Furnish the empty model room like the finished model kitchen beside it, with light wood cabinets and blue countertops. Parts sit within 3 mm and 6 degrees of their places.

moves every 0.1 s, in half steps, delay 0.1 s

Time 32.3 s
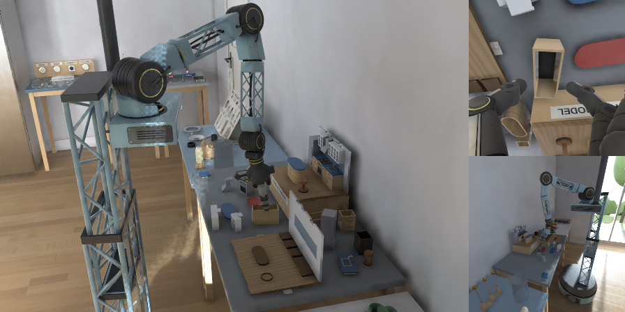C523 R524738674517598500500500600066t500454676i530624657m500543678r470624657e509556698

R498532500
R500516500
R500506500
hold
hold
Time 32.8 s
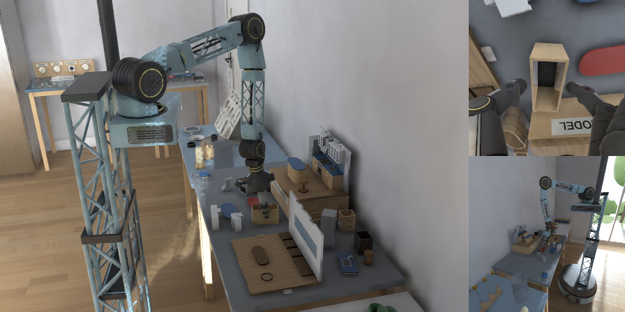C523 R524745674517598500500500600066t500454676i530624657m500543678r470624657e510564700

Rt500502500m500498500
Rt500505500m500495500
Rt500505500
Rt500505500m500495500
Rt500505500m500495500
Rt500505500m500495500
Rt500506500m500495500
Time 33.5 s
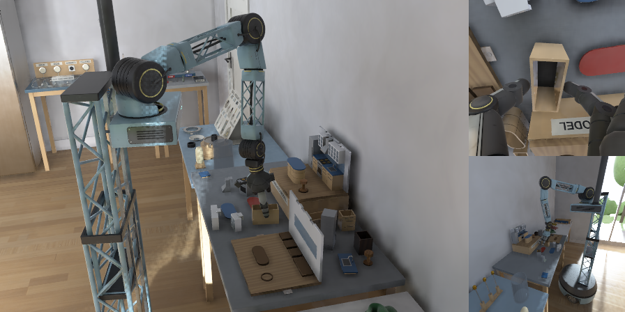C523 R524745674517598500500500600054t500460676i530624657m500537678r470624657e510564700

Rt500506500m500495500
Rt500502500m500499500
Rt500503499i500499501m500494499r500499501
Rt500507498i500493506m500488497r500493506
Rt500510497m500484495
Ri500492506m500485496r500492506
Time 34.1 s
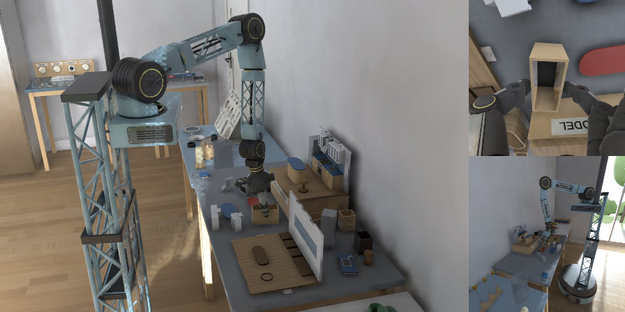C523 R524745674517598500500500600046t500464676i530623658m500533678r470623658e510564700

R500496500t500511497i500492506m500484496r500492506
R500492500i500492506r500492506
R500486498t500510498i500492505r500492505
R500480498i500492505r500492505
R500468500i500492505r500492505
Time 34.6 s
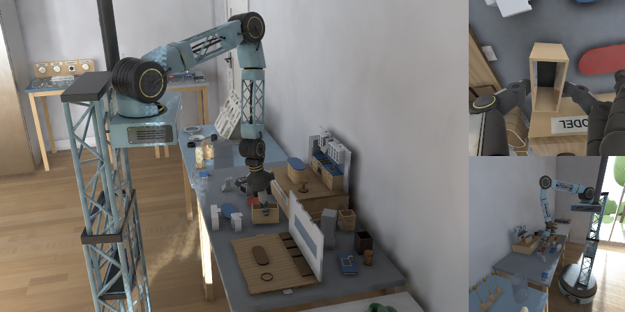C523 R524743674517598500500500600045t500465676i530609669m500533678r470609669e509561699

R500462500i500492505r500492505
R500464500i500492505r500492505
R500472498
R500484500
hold
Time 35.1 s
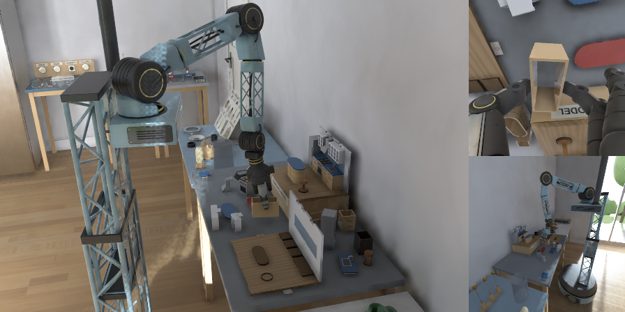C523 R524735674518598500499500600045t500465676i530599675m500533678r470599675e508554698

hold
hold
R500500490500490500500
R500500478500478500500
R499500464500464500500
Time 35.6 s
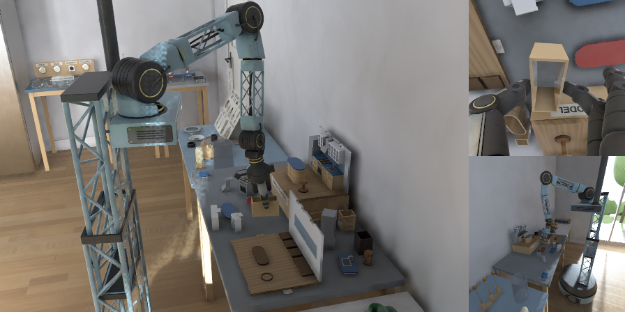C523 R524735673517598501495500600045t500465676i530598676m500533678r470598676e508553698

R500498455500454500500
R502498445500442500500
R502500436500434500500
R501500431500430500500
R499500431500430500500e518536488
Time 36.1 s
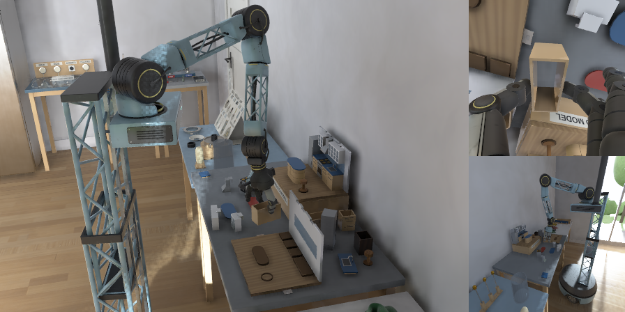C523 R524735660515599509449500586045t500465676i530598676m500533678r470598676e513557693

R499500431500430500500
R502500433500430500500
R504500432500428500500
R502502433500428500500
R499504431500430498500
